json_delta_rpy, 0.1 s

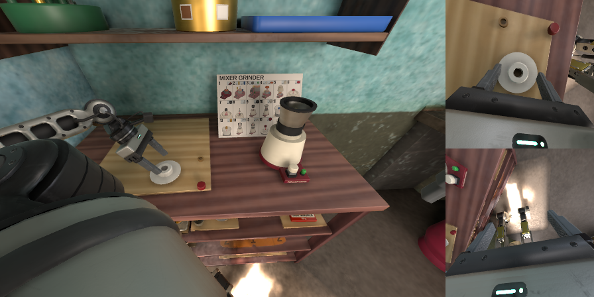R 377 -145 257, 0 0 -100, 0 -100 0, 110. L 222 443 72, 34 -36 -87, -72 -70 0, 74. Head 42 42. Camera 103 56 435, 56 50 -66, 66 -75 0

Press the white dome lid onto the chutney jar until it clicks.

{"left": {"position": {"x": 0.0, "y": 0.1, "z": -0.6}}}
